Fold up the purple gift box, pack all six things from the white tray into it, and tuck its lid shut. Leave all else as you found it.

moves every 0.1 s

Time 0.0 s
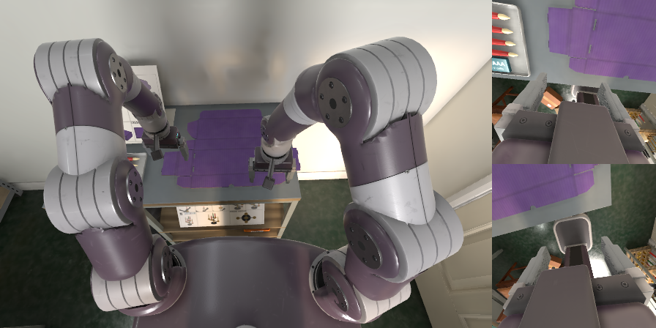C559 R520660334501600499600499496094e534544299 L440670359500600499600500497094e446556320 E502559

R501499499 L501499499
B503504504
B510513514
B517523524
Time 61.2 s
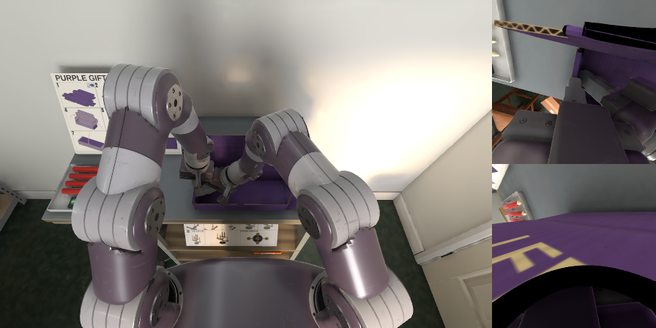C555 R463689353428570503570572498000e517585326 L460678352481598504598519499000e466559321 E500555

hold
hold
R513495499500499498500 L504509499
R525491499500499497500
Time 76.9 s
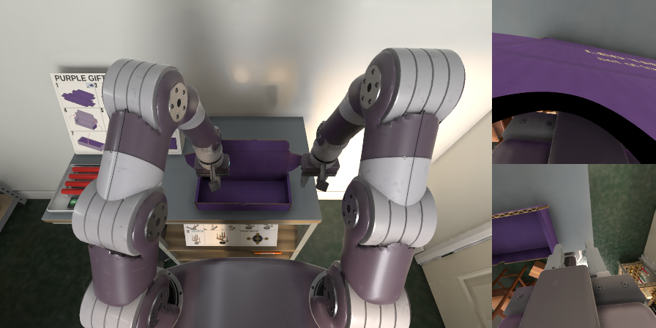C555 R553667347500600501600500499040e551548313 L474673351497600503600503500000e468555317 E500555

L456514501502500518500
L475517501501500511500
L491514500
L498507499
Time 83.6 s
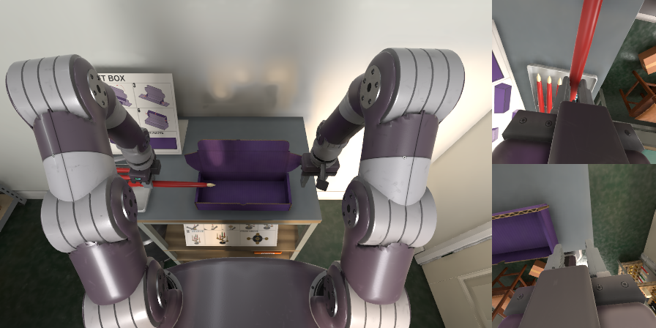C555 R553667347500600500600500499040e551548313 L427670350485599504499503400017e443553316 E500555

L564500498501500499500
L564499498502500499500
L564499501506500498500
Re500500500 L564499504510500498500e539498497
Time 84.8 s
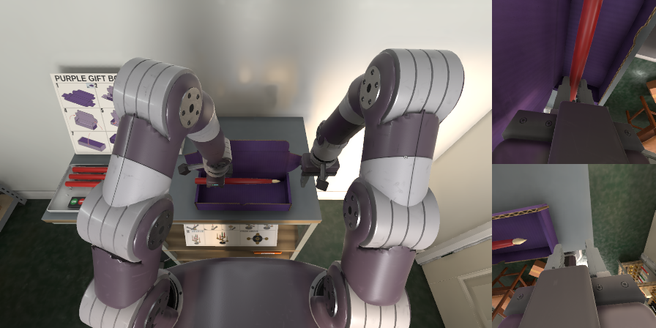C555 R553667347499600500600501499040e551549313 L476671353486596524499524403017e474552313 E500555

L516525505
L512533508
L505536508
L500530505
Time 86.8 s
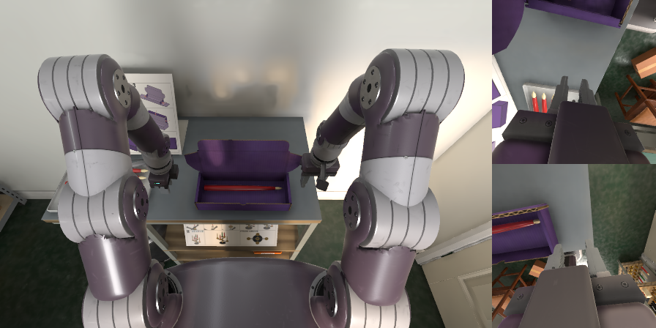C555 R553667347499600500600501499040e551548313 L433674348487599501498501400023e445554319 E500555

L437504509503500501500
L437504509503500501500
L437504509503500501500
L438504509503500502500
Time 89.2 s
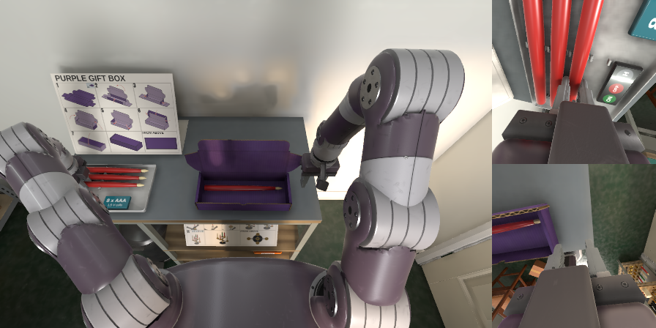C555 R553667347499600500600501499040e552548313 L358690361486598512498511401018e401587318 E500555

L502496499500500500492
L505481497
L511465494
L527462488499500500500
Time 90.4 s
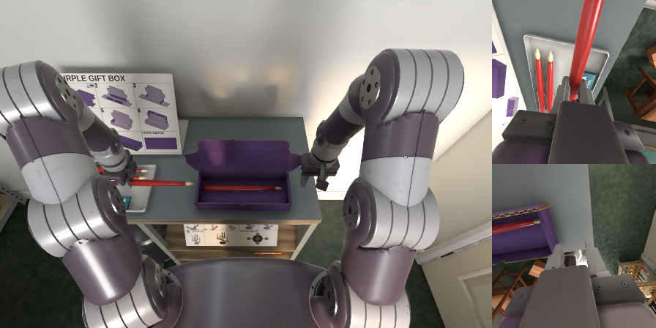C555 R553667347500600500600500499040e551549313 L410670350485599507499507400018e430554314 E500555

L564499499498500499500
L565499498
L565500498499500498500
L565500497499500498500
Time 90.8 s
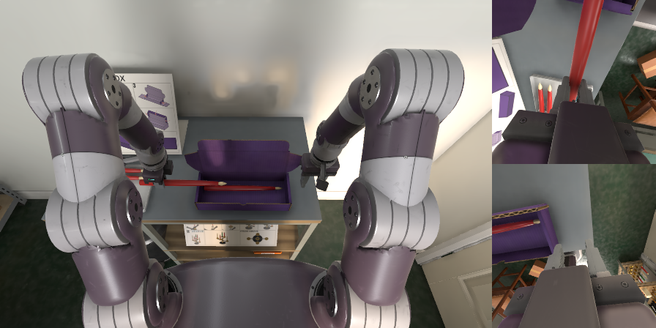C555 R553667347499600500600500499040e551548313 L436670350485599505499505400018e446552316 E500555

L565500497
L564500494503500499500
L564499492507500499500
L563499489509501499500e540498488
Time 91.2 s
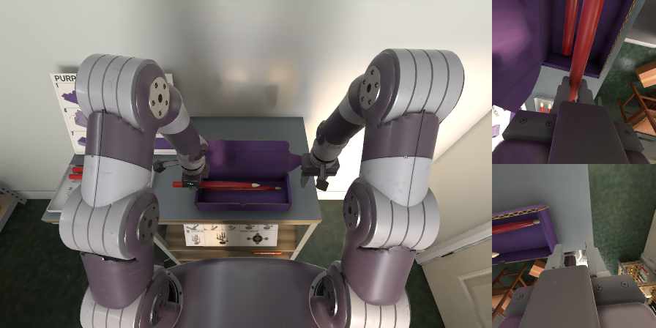C555 R553667347499600500600501499040e551549313 L463670348485598512499512401018e463551313 E500555

L559500489509501498500e537499487
L538500492506500498500e523500491
L515500496e509500497
hold
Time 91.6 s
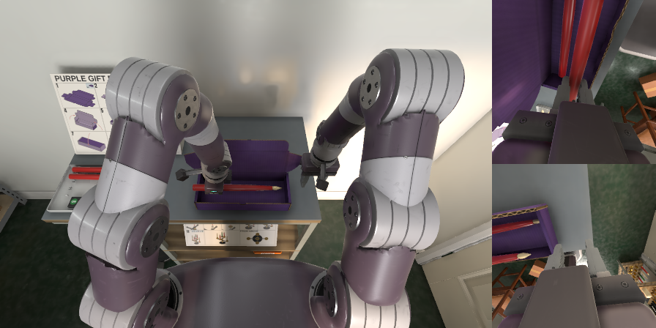C555 R553667347499600500600501499040e551549313 L475670346486597519499519402018e473551310 E500555

hold
hold
hold
L510511502
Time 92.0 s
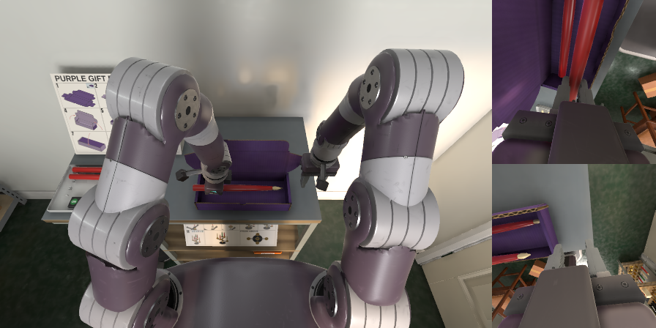C555 R553667347499600500600501499040e551549313 L476671346486597519499519402018e473551310 E500555

L519524505
L515534507
L506536507
L500531505
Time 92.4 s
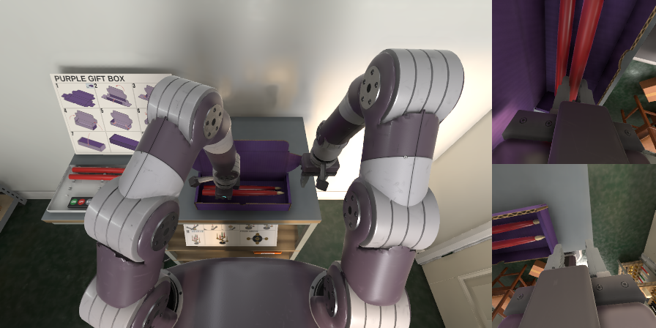C555 R553667347499600500600501499040e551549313 L481685349486597518499518402018e479562317 E500555

L499522503
L500511506
L500504510
L500501512
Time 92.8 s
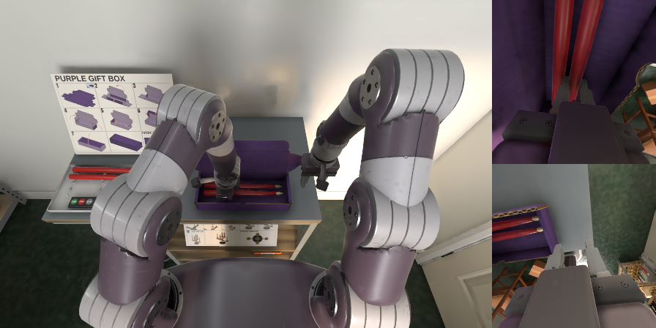C555 R553667347499600500600501499040e551548313 L481690352486597518499518402018e480569321 E500555

L500500512501500500510
L499499507501500500504
L499500501
hold
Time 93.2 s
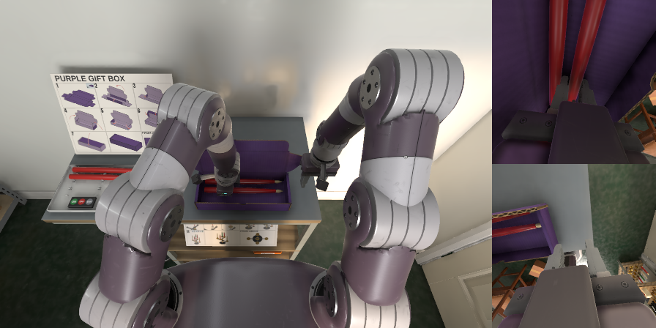C555 R553667347499600500600501499040e551549313 L481690355486597519499519402022e480569323 E500555

L500496499500501500500
L499480494497501500500
L495464487494500500500
L487460480489499501500
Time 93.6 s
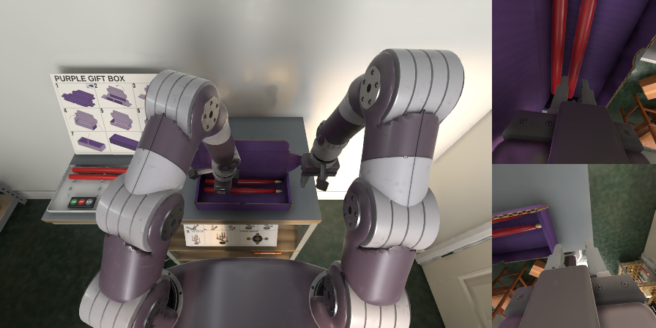C555 R553667347499600500600501499040e551549313 L479680352486598513498513401022e478562320 E500555

L478464477485500501500
L462478484488500499500
L446493493
L436500498
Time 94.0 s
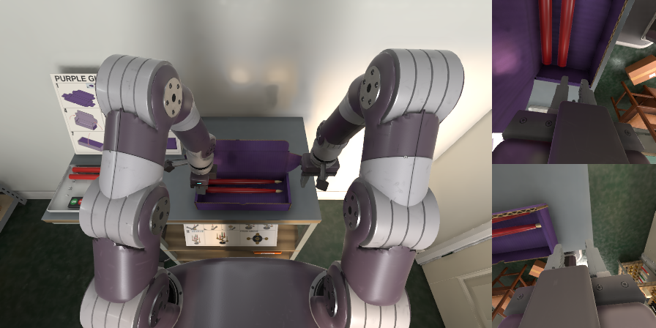C555 R553667347499600500600501499040e551549313 L462673347487599500498500400022e466553317 E500555

L435500500500500501500
L436501502501500501500
L437502504502500500500
L436503508503500499500
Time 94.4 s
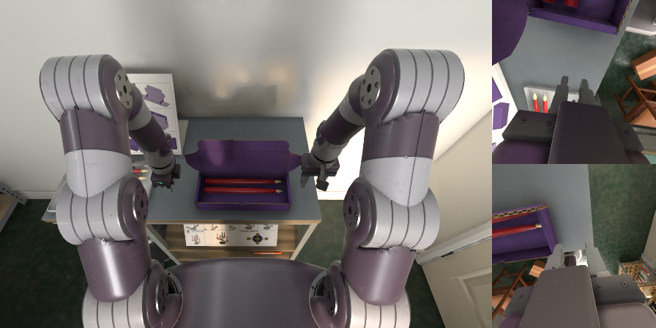C555 R553667347499600500600501499040e551549313 L435674348488599502498502400022e448554319 E500555

L437504511503500499500
L437504513504500499500
L437504514504501499500
L438505513504501498500
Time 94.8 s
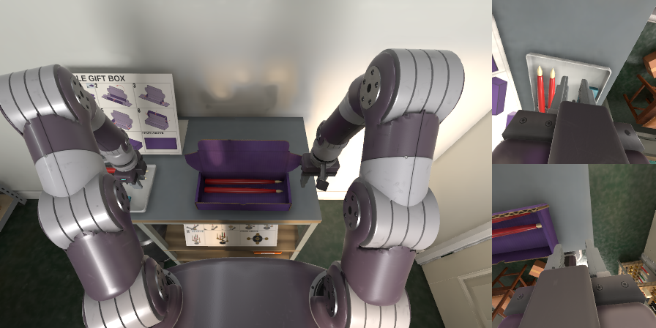C555 R553667347499600500600501499040e551549313 L410676355492599507498507400022e431558319 E500555

L438505513505500498500
L438505514505500498500
L439505513504500498500
L439505513504500499500
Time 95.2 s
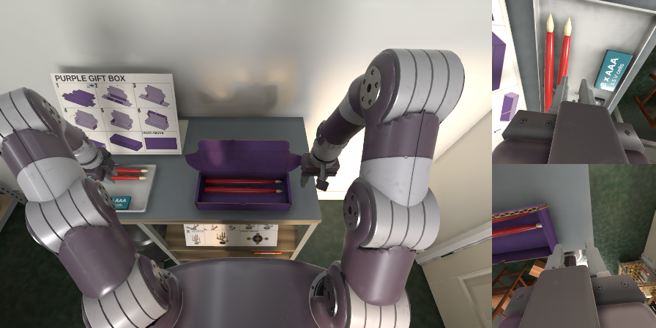C555 R553667347499600500600501499040e552548313 L384679361497599513498512401022e414568318 E500555

L439505513505500499500
L439505514505500498500
L443504513505500498500
L464502507
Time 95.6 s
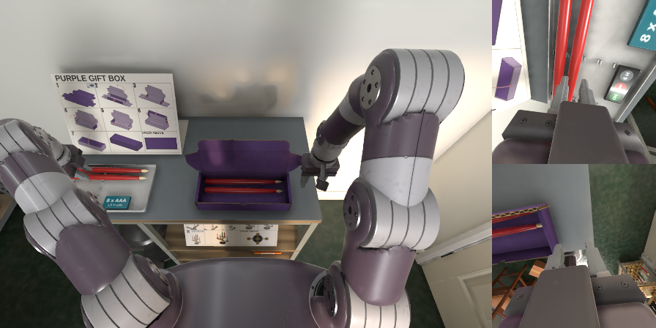C555 R553667347500600500600500499040e552548313 L360681367501598518498518402022e401584316 E500555

hold
L499498499501500501500
hold
hold
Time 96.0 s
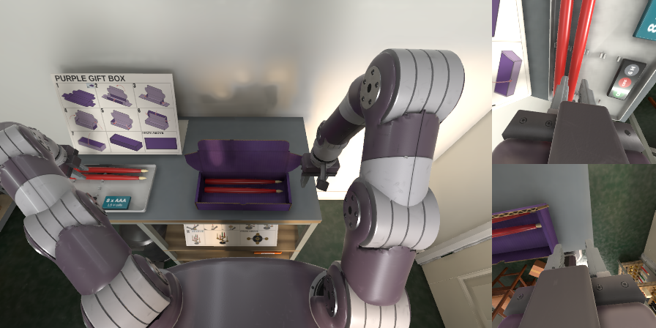C555 R553667347499600500600501499040e551549313 L358681367500598519498519402022e399587316 E500555

L500509502
L500517504
L500520503
L500516502
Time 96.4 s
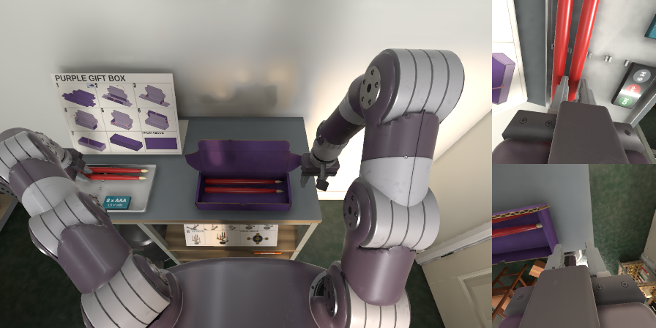C555 R553667347500600500600500499040e552548313 L358688369501598519498519402022e399592317 E500555

L501509501
L502502500500501500488
hold
hold
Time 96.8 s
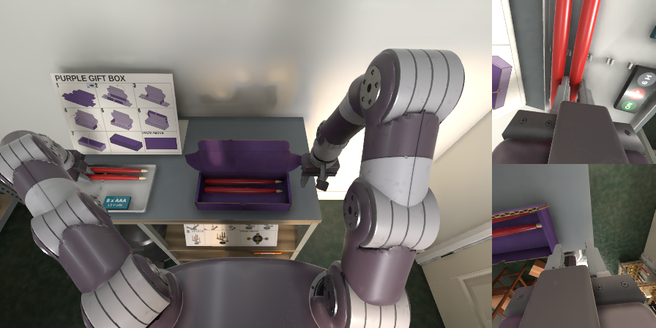C555 R553667347499600500600501499040e552548313 L358690369501598519497519402018e398595318 E500555

hold
L501495498
L502480495
L506465489
L523463480499500500500
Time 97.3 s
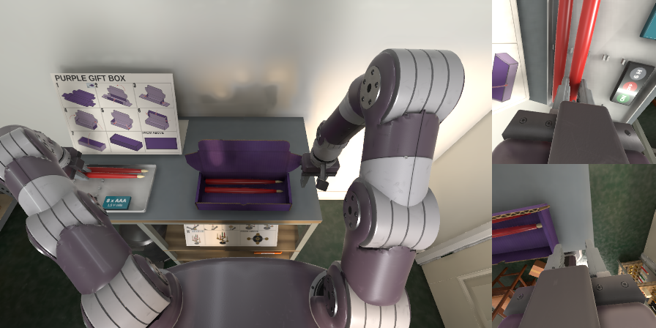C555 R553667346500600500600500499040e552548312 L359683367500598519497519402018e400587316 E500555

L541470473497499500500
L552477471
L556482472497500499500
L559487475496501499500
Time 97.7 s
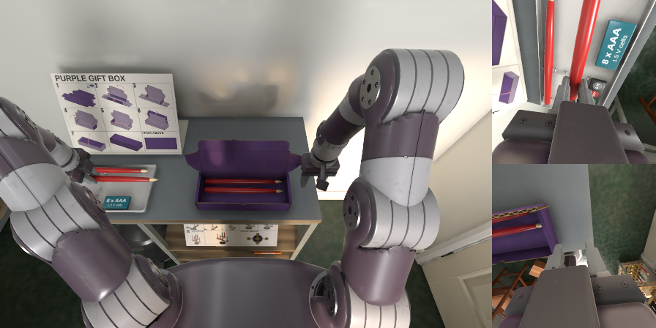C555 R553667347499600500600501499040e551549313 L378673356499599517498517401018e410565312 E500555

L562490480496500499500
L564494487497500499500
L565497492497500499500
L566498494497500499500
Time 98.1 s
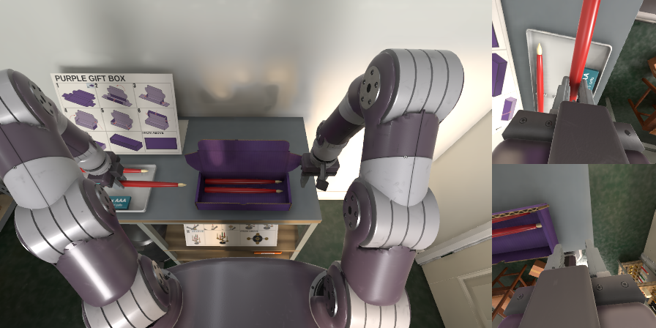C555 R553667347500600500600500499040e551549313 L404671350499599512498512401018e424555311 E500555

L566498495497500499500
L566499496497500498500
L567499495497500498500
L566499495497500499500
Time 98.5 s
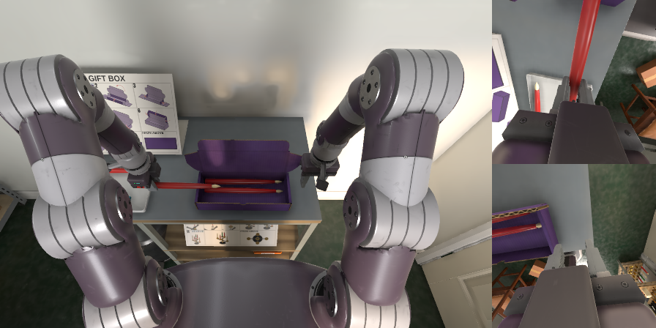C555 R553667347500600500600500499040e551549313 L432670348499600508499508400018e440551314 E500555

L567499495497500499500
L566499495497500499500
L566499495
L566500495498500498500
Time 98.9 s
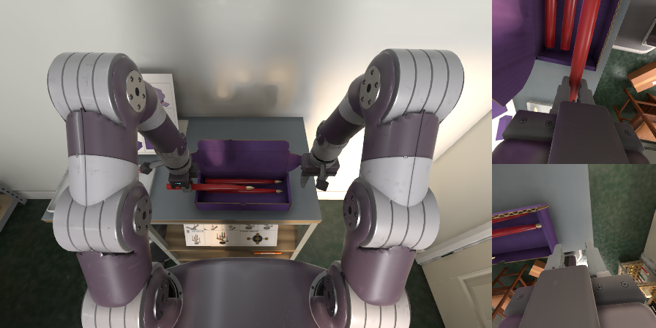C555 R553667347499600500600501499040e551549313 L459670346498600504499504400018e458550314 E500555

L562500495497500498500
L539499496
L515499498
hold
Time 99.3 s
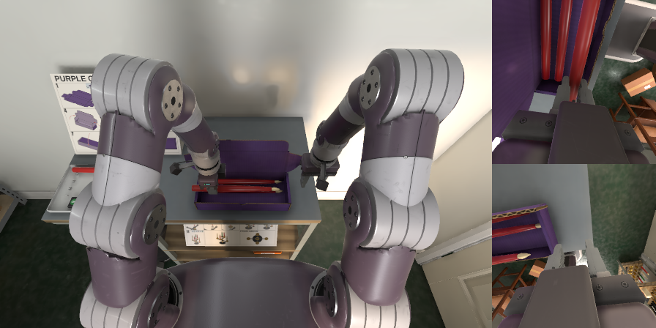C555 R553667347499600500600501499040e551549313 L475670345499600502499502400018e467551314 E500555

hold
hold
L500499499
L506506499
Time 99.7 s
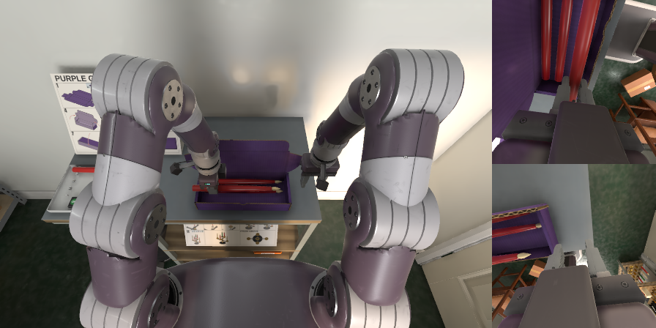C555 R553667347499600500600501499040e551549313 L476670345500600502499502400018e467551314 E500555

L516517501500501500500
L518529502
L510536503
L503535503
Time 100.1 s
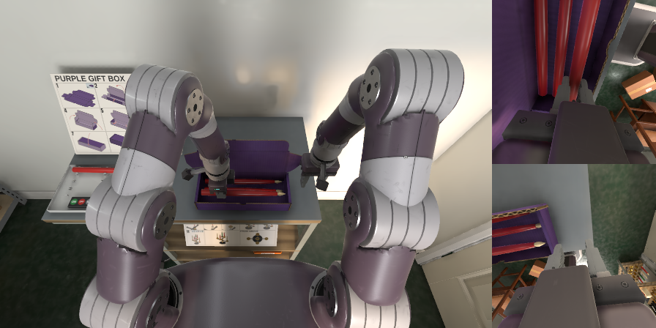C555 R553667347499600500600501499040e551549313 L481682346499600501498501400018e473560321 E500555

L499528502
L499518502
L500508506
L500501507500500500510
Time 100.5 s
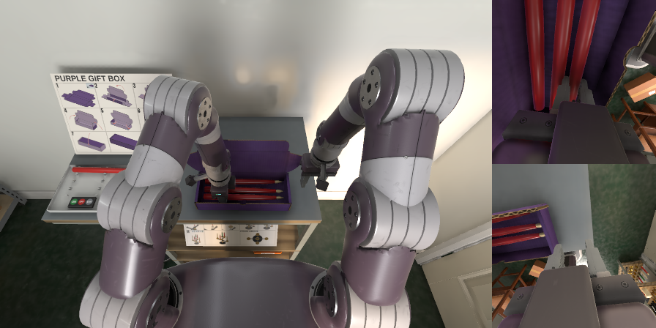C555 R553667347499600500600501499040e551548313 L481690348500600501498501400018e474567326 E500555

L499500504500500500504
hold
hold
L500488498
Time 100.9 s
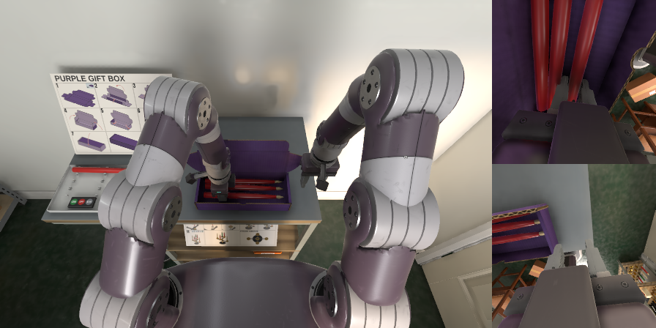C555 R553667347499600500600501499040e551548313 L481690349500600501498501400022e474568326 E500555

L499470496
L491459493499500500500
L479459491
L463471492498500500500
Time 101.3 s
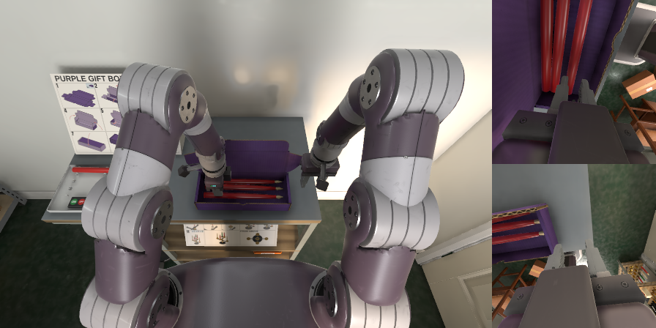C555 R553667347499600500600501499040e551549313 L477676347500600501498501400022e469556318 E500555

L447486496
L438497499
L435501500500500501500
L436502502501500501500
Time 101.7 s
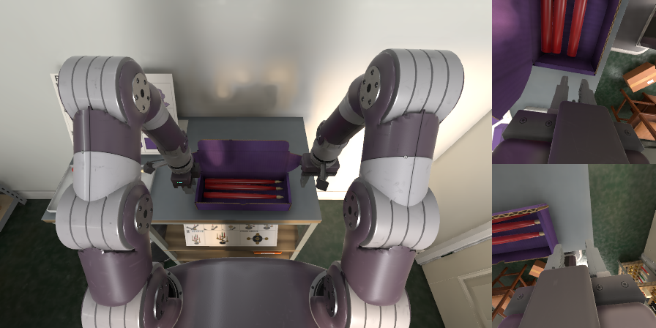C555 R553667347499600500600501499040e551549313 L454673347501600500498500400022e453553317 E500555

L436502506502500501500
L437503510503500501500
L438505514504500502500
L438505516505500502500
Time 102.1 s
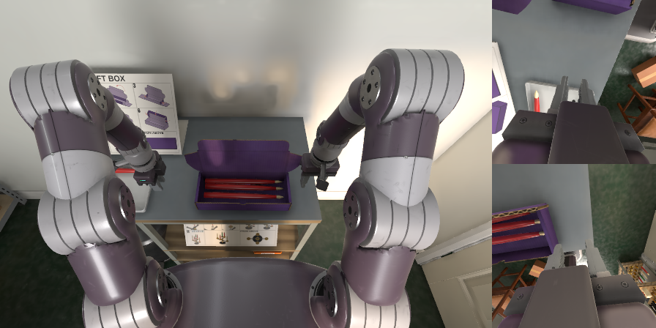C555 R553667347499600500600501499040e551549313 L428674351501600504498504400022e437556318 E500555

L439505517506500501500
L439505518506500501500
L439506518506500501500
L439506518506500501500
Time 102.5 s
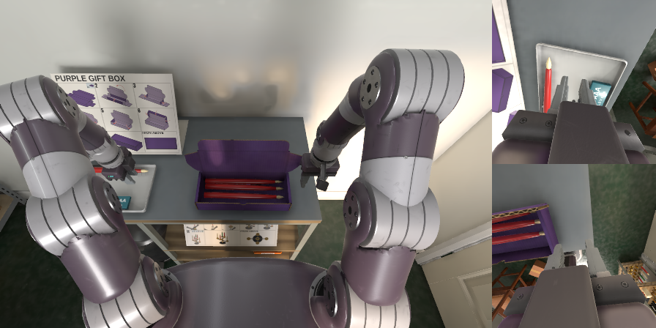C555 R553667347499600500600501499040e551548313 L402677360501599512498512401022e422564318 E500555

L440505518506499501500
L440505518506499501500
L440506518506500501500
L440505518506500502500
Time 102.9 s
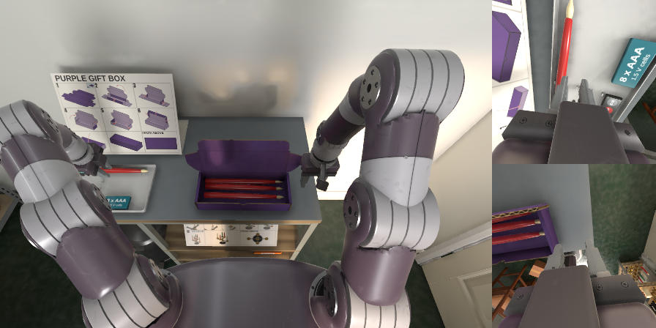C555 R553667347499600500600501499040e551548313 L377679368502598520498520402022e408576318 E500555

L441505518506500501500
L454504514505500501500
L478502506
L494499501
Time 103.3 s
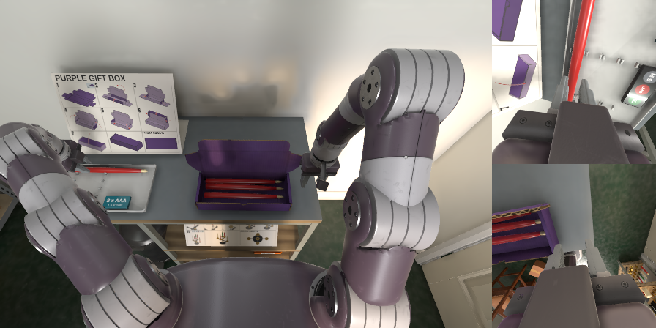C555 R554667347500600500600500499040e552548313 L359682374501597525498525403022e400590317 E500555

hold
hold
L500508501
L500517504
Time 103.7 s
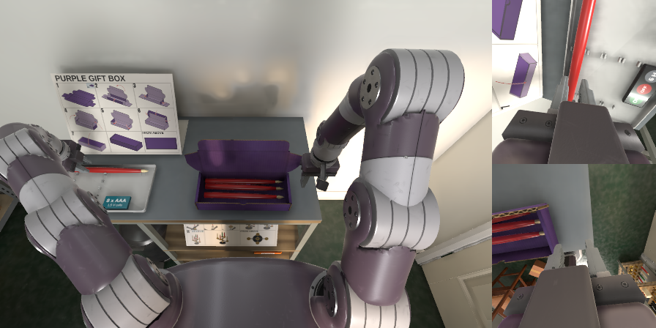C555 R553667347499600500600501499040e551549313 L358682375500597526498526403022e399591318 E500555

L501519505
L501516504
L501509501
L501502499501500500488
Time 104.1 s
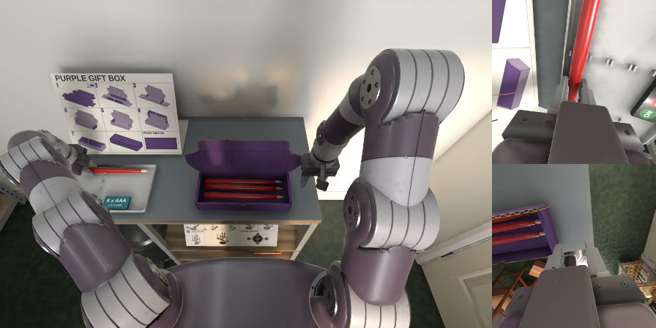C555 R553667347500600500600500499040e552548313 L358690377501597525498525403022e399598319 E500555

hold
L501498499500500500500
hold
L501495498
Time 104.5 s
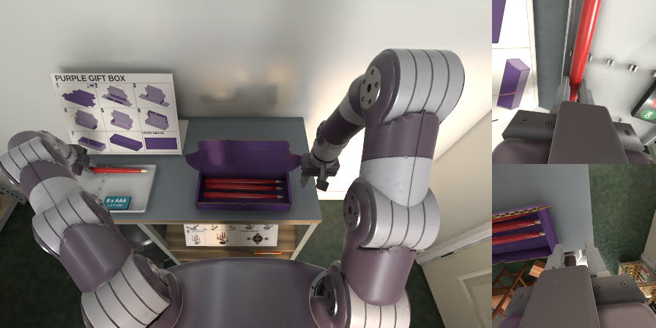C555 R553667347500600500600500499040e552548313 L358690377501597526498526403018e399598319 E500555

L502480493
L506465486499500500500
L522464474497500500500
L538471464496500500500
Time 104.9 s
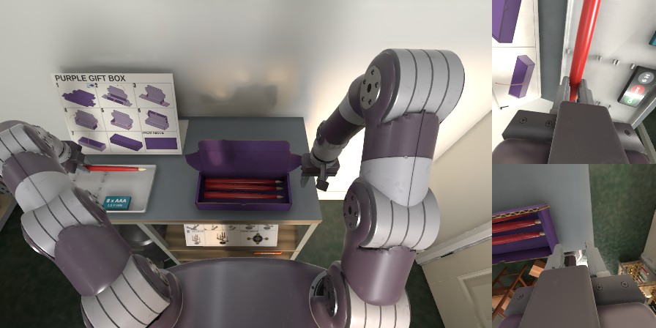C555 R553667347500600500600500499040e552548313 L362679371500597525498525403018e402583316 E500555

L548478461494500500500
L552482461493500499500
L556486466493500499500
L560489472494500499500
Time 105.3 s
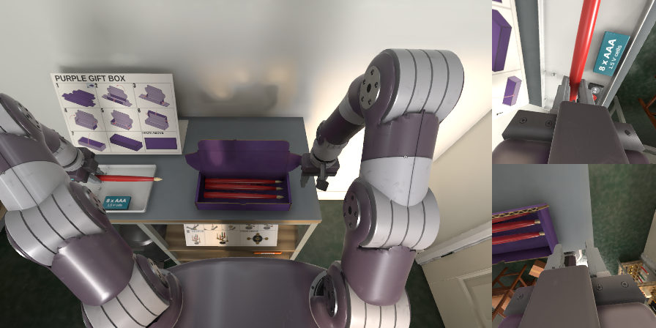C555 R553667347500600500600500499040e551549313 L383672355499599517499517401018e413563311 E500555

L564493481494501499500
L566496488494501499500
Re500500499 L568498493494500499500e534486510
L568499494494500499500
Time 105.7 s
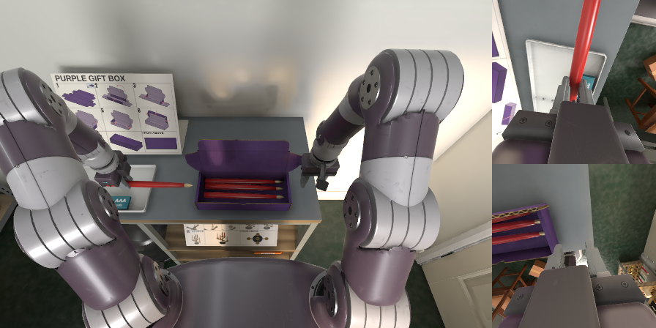C555 R553667347500600500600500499040e551549313 L410670349499600509498509400018e428554312 E500555

L568500494494500499500
L567499494494500499500
L568499495494500498500
L568499494494500498500
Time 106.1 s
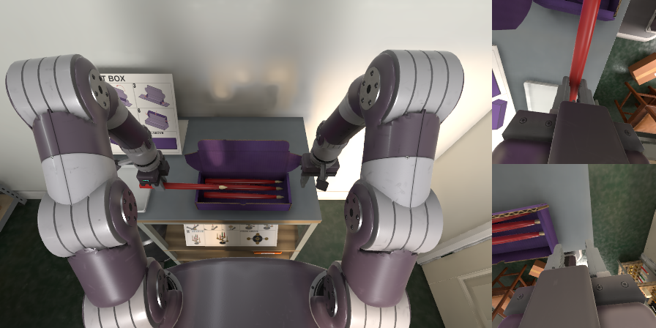C555 R553667347500600500600500499040e551549313 L438670347499600500498500400018e444552315 E500555

L568499494495500499500
L567499494495500499500
L567499494494500499500
L563500495495500498500
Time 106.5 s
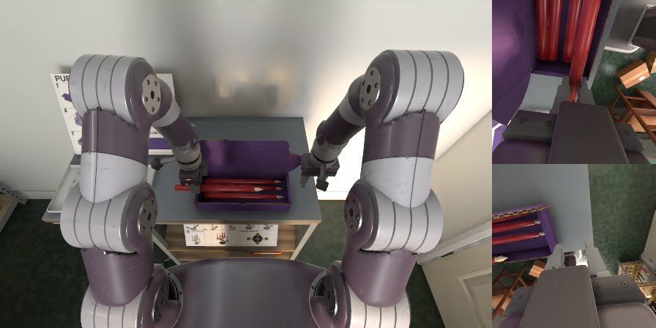C555 R553667347499600500600501499040e551549313 L465670345498600492498492400018e462552316 E500555

L541500496497500498500
hold
hold
L499499499
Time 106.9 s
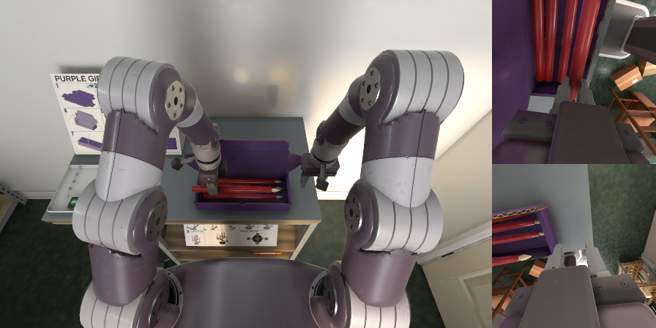C555 R553667347499600500600501499040e551549313 L476670344500599490498490401018e467553316 E500555

hold
hold
L512512499
L521526499
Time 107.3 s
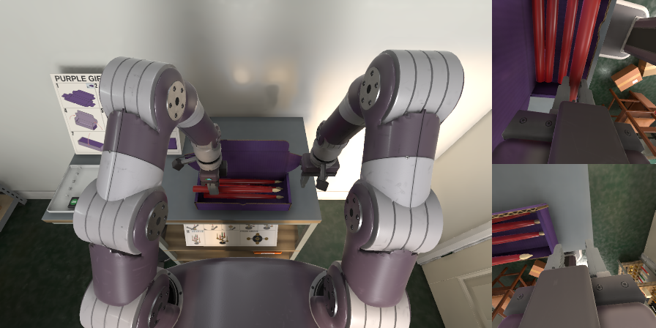C555 R553667347499600500600501499040e551549313 L478672344500599490498490401018e469555317 E500555

L516536497500500500500
L506538495
L500533494
L499524496501500500510
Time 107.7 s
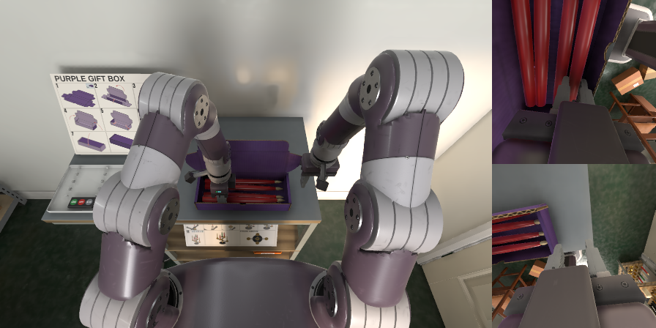C555 R553667347499600500600501499040e551549312 L481687343499599489499489401018e474566324 E500555

L499514497500500500504
hold
hold
L499495500
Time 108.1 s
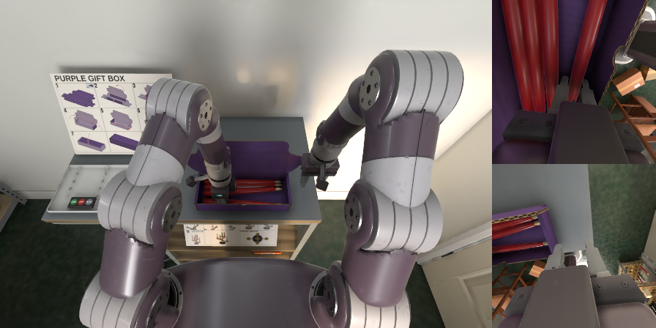C555 R553667347499600500600501499040e551549312 L481691342499599489499489401022e474569326 E500555

L499477502
L495461505501499500506
L483457507501494500500
L468464508500487500517
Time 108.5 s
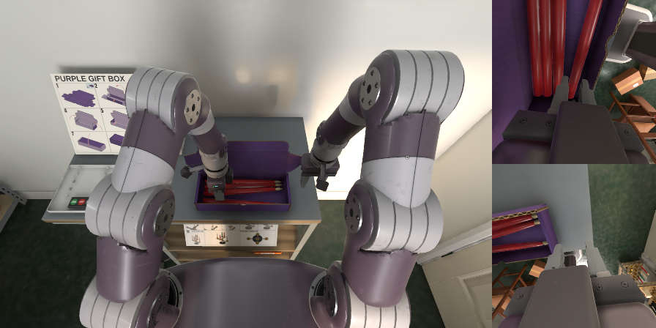C555 R553667347499600500600501499040e551549313 L478678345500600490502490400022e470559321 E500555

L451479505500478501500
L438493502501471502528
L432500499501467502500
L432501497501466503522
